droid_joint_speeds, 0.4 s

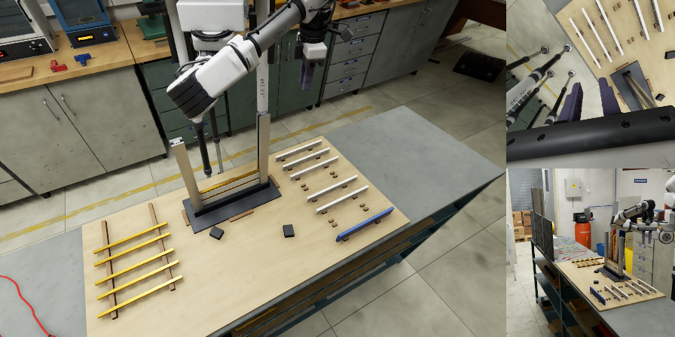R joints 2 102 -55 122 121 -112 29, 401 284 312, 0 -1 -100, 98 18 0, 26. Torso joints 670. Base. Camera 1069 180 695, -66 -5 -75, -6 100 -2

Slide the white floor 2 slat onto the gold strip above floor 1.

[-0.20, -0.30, -0.32, 0.17, -0.39, 0.11, -0.48, 0.76, 0.000, 0.000, 0.000, 0.000]
